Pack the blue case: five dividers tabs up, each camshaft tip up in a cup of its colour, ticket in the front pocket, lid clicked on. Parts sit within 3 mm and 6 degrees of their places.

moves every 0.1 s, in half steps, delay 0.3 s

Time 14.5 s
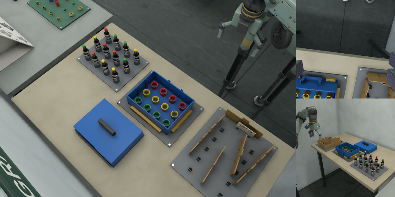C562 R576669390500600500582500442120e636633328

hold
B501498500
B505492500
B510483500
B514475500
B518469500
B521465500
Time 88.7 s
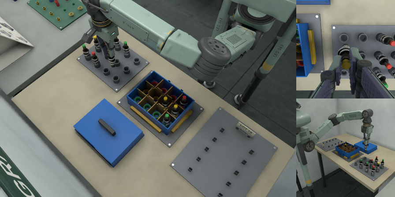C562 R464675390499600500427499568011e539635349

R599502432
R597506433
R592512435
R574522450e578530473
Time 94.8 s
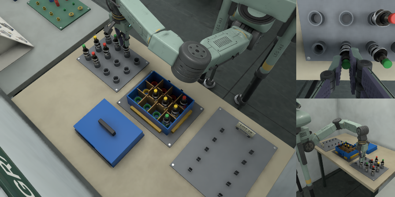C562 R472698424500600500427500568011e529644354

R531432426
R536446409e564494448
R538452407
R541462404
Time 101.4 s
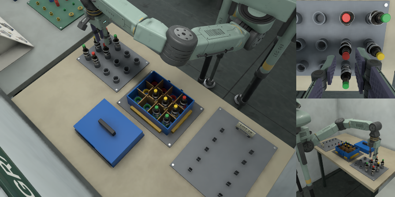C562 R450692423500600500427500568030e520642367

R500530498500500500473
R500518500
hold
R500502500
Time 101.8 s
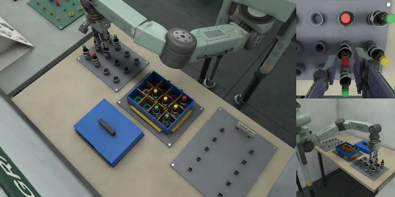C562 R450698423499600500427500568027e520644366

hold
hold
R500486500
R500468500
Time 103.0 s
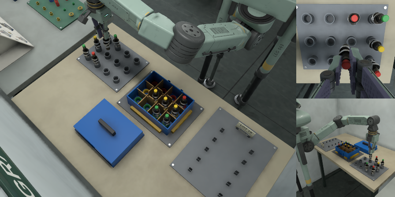C562 R455680418499600500427499568012e526636364

R585502431
R582500433
R582500433
R582500433
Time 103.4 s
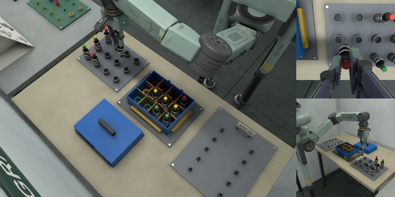C562 R472678404498600500427499568012e542633349

R582500433
R583500431e593524457
R585502431
R582504433
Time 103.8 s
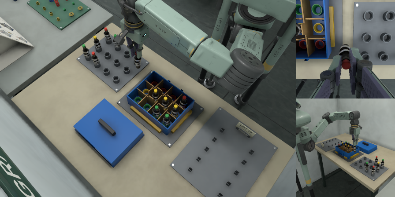C562 R489678390499600500427499568012e561635337

R582506433
R580508435500500498500
R566508444
R545504461e559512498
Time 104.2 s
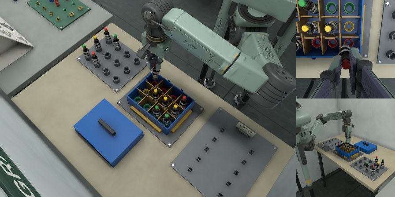C562 R506679376499600500427499568012e581640329

R524502480e534498504
hold
R500500500
hold
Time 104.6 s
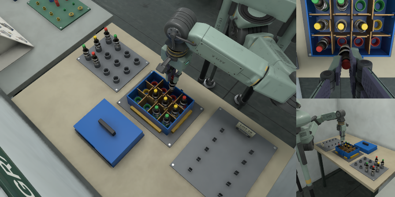C562 R520680364499600500427499568012e599645326

R500504500
R500528500
R500554500
R500564500
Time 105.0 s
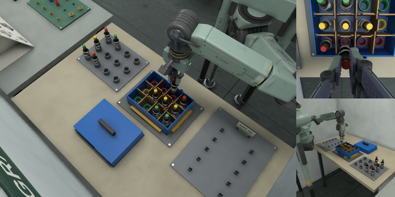C562 R521680363500600500427500568012e600644327

R500560500
R500550500
R500540500
R500526500
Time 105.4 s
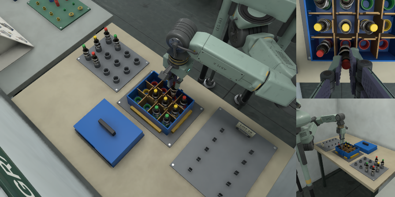C562 R521689363500600500427500568012e601648326

R500516500
R500506500
hold
hold
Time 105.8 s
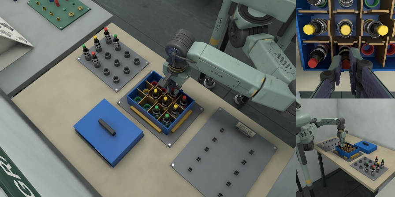C562 R521698363500600500427500568012e602652324

R500502500500500500510
hold
hold
hold
hold
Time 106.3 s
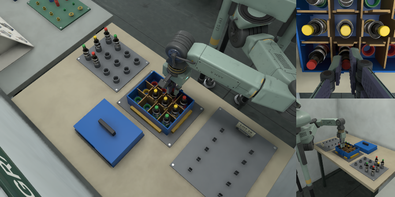C562 R521699363500600500427500568012e602652324

hold
R500486500
R500462500
R489444506500500500509
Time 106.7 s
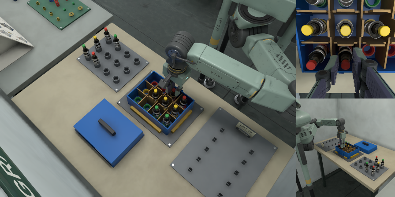C562 R521699363500600500427500568022e602652324

R466436519e454464506
R442450533e424466507
R419476545
R406496553
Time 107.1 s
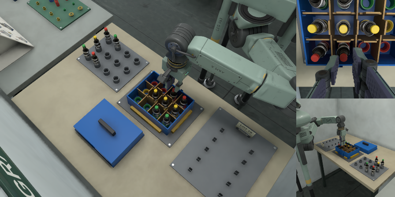C562 R520691364499600500427500568024e601649325

R399502558
R399504558
R401504556
R399502556
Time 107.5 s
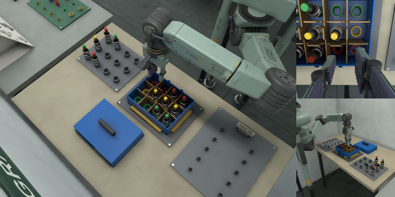C562 R502686374500600500427500568031e582642328

R401502556e399500546
R401504556e400506550
R401504554
R401504554
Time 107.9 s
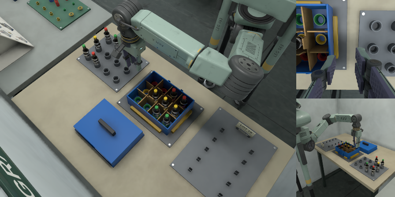C562 R481686386500600500427500568031e559638336

R399504556
R401506554
R403510554
R413520548
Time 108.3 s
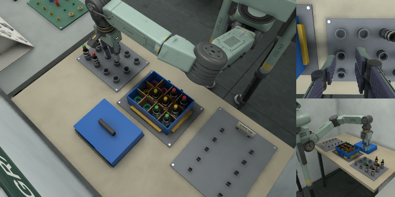C562 R463687397501600500427500568031e538639348

R437532534
R465530516
R483518505
hold
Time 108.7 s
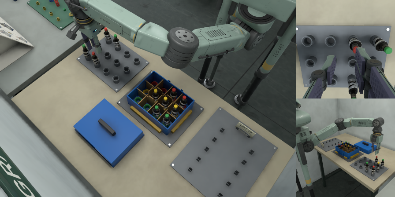C562 R442689409501600500427501568031e521642365

hold
hold
R500516500500500500495
R500532500
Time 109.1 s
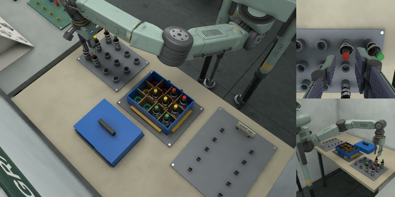C562 R439692411500600500427500568031e518645369

R500538500
R500530500500500500473
R500518500
R500508500
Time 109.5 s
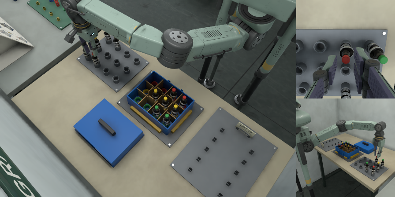C562 R439697411500600500427500568026e518646368

hold
hold
R500488500
R500468500
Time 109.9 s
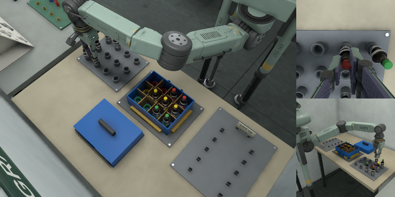C562 R439700411500600500427500568012e518648367

R502436498
R511414496
R535414484
R560430468
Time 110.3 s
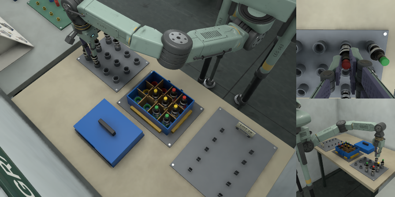C562 R439696411500600500427500568011e518647368

R581458455
R589480452
R594496451e576494426
R596500449
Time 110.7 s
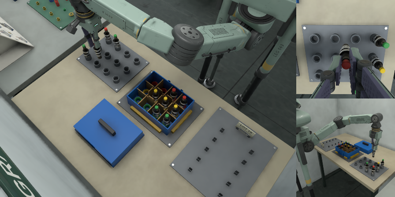C562 R448679406499600500427499568011e524638365

R598502450
R596500451
R598500450
R598500450
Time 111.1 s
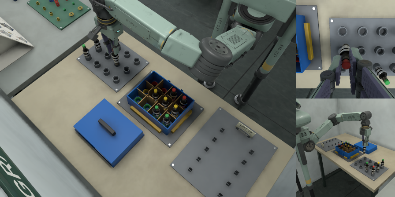C562 R467678395499600500427499568011e540635349

R596500449e591514455
R596502451
R594504451
R594506451
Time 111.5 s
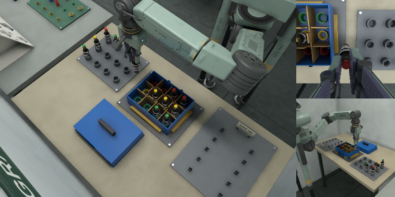C562 R485678386499600500427499568011e560635337

R576508460
R554510471
R529506485
hold
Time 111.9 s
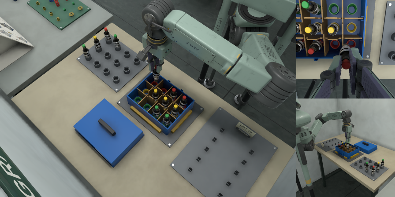C562 R507679375499600500427499568011e580638330

hold
hold
R500528500
R500556500
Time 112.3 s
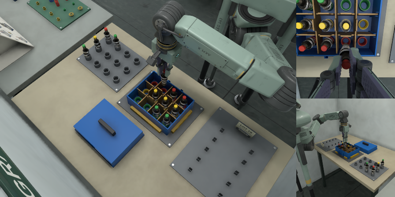C562 R512680372500600500427500568011e588641328

R500568500e500536486
R500560500
R500550500
R500538500
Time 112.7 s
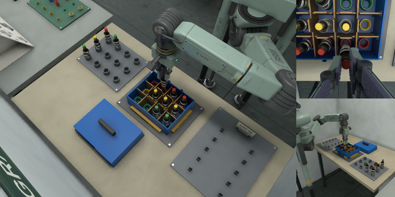C562 R512688372500600500427500568011e588643327

R500526500
R500516500
hold
hold
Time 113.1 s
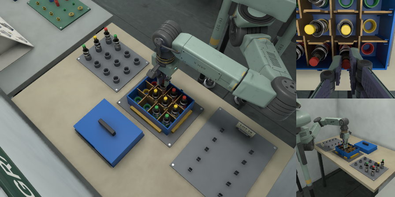C562 R512697372500600500427500568011e588649325

R500502500500500500511
hold
hold
hold
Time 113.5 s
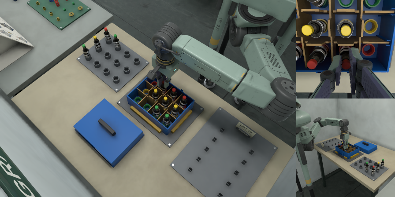C562 R512699372500600500427500568011e589649325

R500496500
R500476500
R497452504500500500508
R487436518
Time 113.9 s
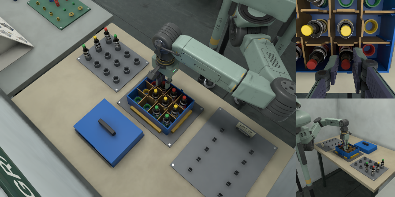C562 R512699372500600500427500568023e589649325

R469430537
R451450559
R436476576e406468529
R431494584e397478533
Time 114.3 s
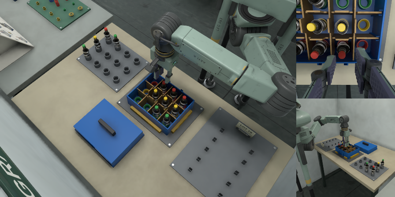C562 R510689374500600500427500568031e587645326

R428498587e396484539
R428500587e388508540
R429502585e391516544
R427502585
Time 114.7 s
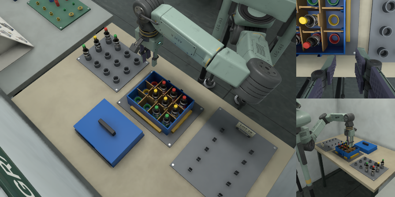C562 R497684390500600500427500568031e569637332

R429502585
R428506587
R429514585
R431528582
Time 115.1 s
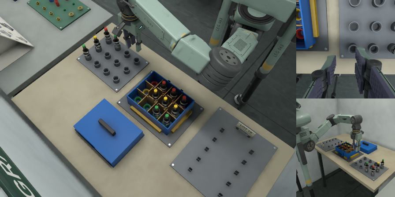C562 R482684408501600500427501568031e546638343

R436538576
R447536562
R460528546
R478514523
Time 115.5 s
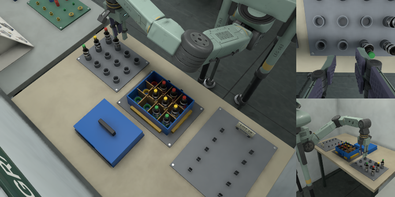C562 R468688426501600500427501568031e529637358

hold
hold
hold
R500518500500500500495
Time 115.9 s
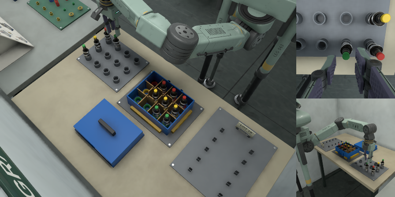C562 R461692435500600500427501568031e521640368

R500534500e495522493
R500538500
R500530500502500500475
R500518500
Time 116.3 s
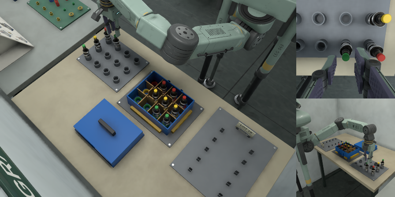C562 R461695435500600500427500568026e521641367

R500508498500500500500
R500502498
hold
hold
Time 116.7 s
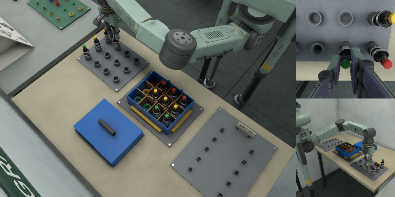C562 R461700435500600501427499568012e520645366

R500486500
R500466500
R503434494
R507414483
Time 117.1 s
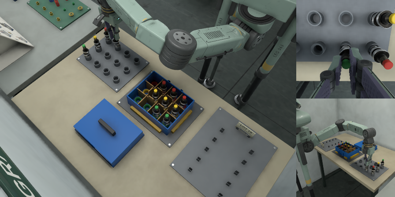C562 R461700434500600500427500568012e520645366

R520426453
R534452421
R541474404
R544476400
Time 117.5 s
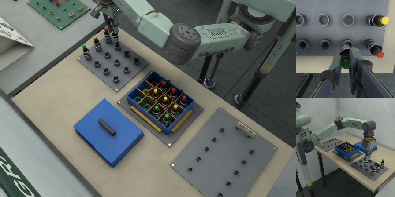C562 R462686432500600500427500568012e522639367

R543478402e566502436
R543478404
R544484400
R544488400
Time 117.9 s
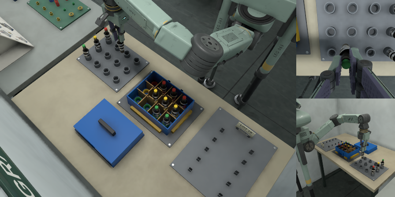C562 R471680412499600500427499568012e535636353

R544496400
R544498400
R542500400
R541500402e567520465
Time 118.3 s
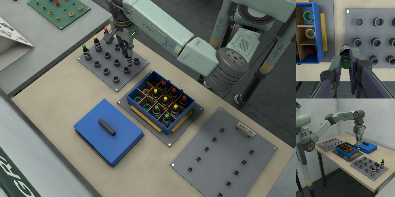C562 R480677390499600500427499568012e550637341

R544506398e569528465
R543512402
R534516423
R524516443
